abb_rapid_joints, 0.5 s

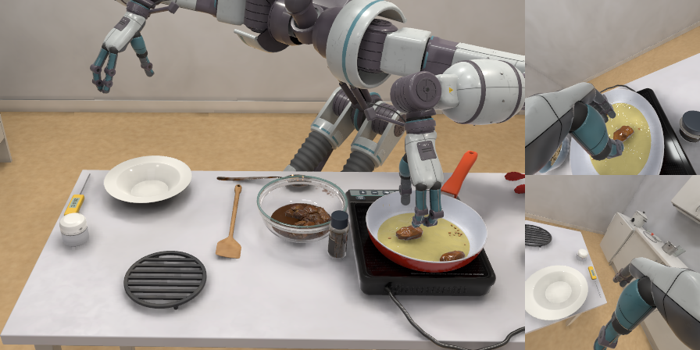R joints 136 66 -78 136 -106 89 -112, 601 -218 261, 0 0 -100, 100 0 0, 119, tips 21 -14 152, 30 130 154, 6 130 155. L joints -46 65 91 141 62 -95 83, 404 573 143, -5 -7 -100, -49 -86 9, 51, tips 21 -22 153, 30 -94 155, 6 -94 154. Torso joints 289. Camera 1395 1133 930, -58 -61 -54, -72 69 0
T_ROB_R: MoveAbsJ [136.0,66.5,-78.1,135.6,-106.4,88.6,-111.8], vmax, fine, tool0;
T_ROB_R: g_MoveTo 119.0;
T_ROB_R: Set_thumb [21.3,-13.6,151.9];
T_ROB_R: Set_index [29.9,129.6,153.6];
T_ROB_R: Set_middle [5.8,130.2,154.5];
T_ROB_L: MoveAbsJ [-46.2,65.4,90.9,140.7,62.2,-95.3,82.6], vmax, fine, tool0;
T_ROB_L: g_MoveTo 51.5;
T_ROB_L: Set_thumb [21.5,-22.1,153.2];
T_ROB_L: Set_index [29.7,-93.8,154.8];
T_ROB_L: Set_middle [5.9,-94.1,154.5];
Set_torso [288.6];

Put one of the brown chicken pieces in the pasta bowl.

T_ROB_R: MoveAbsJ [135.9,66.5,-78.1,135.6,-106.5,88.5,-111.8], vmax, fine, tool0;
T_ROB_R: Set_thumb [21.2,-13.5,151.9];
T_ROB_L: MoveAbsJ [-45.1,62.3,80.2,144.0,49.8,-87.2,82.4], vmax, fine, tool0;
T_ROB_L: g_MoveTo 51.4;
T_ROB_L: Set_thumb [21.6,-21.7,153.3];
T_ROB_L: Set_index [29.7,-93.7,155.0];
T_ROB_L: Set_middle [5.9,-94.3,154.5];
